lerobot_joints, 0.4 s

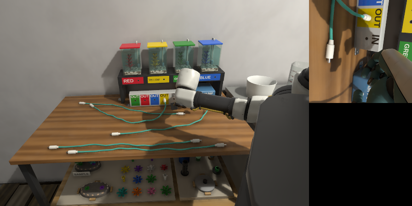R joints 7 16 81 -34 -73 14, 401 -485 57, -38 -59 -71, 89 -43 -12, 14, tips 17 27 106, 17 67 108, 6 43 74, -10 40 66, -22 39 59. Torso joints 434. Base. Camera 159 251 466, 46 -75 -48, -86 -51 -4
{"j1.pos": 6.6, "j2.pos": 15.6, "j3.pos": 81.0, "j4.pos": -33.8, "j5.pos": -73.2, "j6.pos": 14.3, "grip.pos": 14, "thumb_x.pos": 17.4, "thumb_y.pos": 26.7, "thumb_z.pos": 106.4, "index_x.pos": 17.2, "index_y.pos": 67.2, "index_z.pos": 107.8, "middle_x.pos": 6.3, "middle_y.pos": 43.4, "middle_z.pos": 74.0, "ring_x.pos": -10.0, "ring_y.pos": 40.1, "ring_z.pos": 66.1, "little_x.pos": -21.6, "little_y.pos": 38.8, "little_z.pos": 59.2, "t1.pos": 434.0, "forward.pos": 0.0, "left.pos": 0.0, "turn_left.pos": 0.0}

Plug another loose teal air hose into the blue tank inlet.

{"j1.pos": 16.9, "j2.pos": 10.4, "j3.pos": 66.6, "j4.pos": -42.9, "j5.pos": -81.4, "j6.pos": 30.5, "grip.pos": 14, "thumb_x.pos": 17.1, "thumb_y.pos": 26.7, "thumb_z.pos": 106.7, "index_x.pos": 17.2, "index_y.pos": 67.3, "index_z.pos": 107.7, "middle_x.pos": 6.2, "middle_y.pos": 43.4, "middle_z.pos": 73.8, "ring_x.pos": -9.9, "ring_y.pos": 40.4, "ring_z.pos": 66.0, "little_x.pos": -21.1, "little_y.pos": 39.0, "little_z.pos": 59.1, "t1.pos": 434.0, "forward.pos": 0.0, "left.pos": -0.1, "turn_left.pos": 0.0}
